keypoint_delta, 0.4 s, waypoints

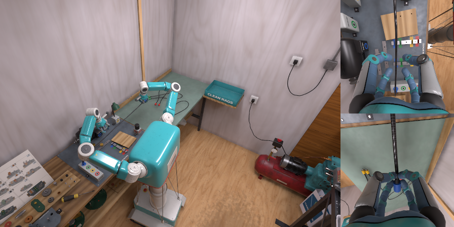R -209 1105 1440, -9 96 28, -10 -29 95, 14, tips 0 -10 122, 11 0 122, 0 17 124, -18 0 124. L -474 1112 1083, 18 96 22, 97 -21 12, 35, tips 0 24 123, 24 0 123, 0 -24 123, -24 0 123. Base. Camera 2226, 2 65 76, 100 -4 0

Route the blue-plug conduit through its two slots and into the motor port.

R501500500498496514501504487t500521486i470500477m500463474r537500473 L562531588494505497485502491t500500500i500500500m500499500r499500500
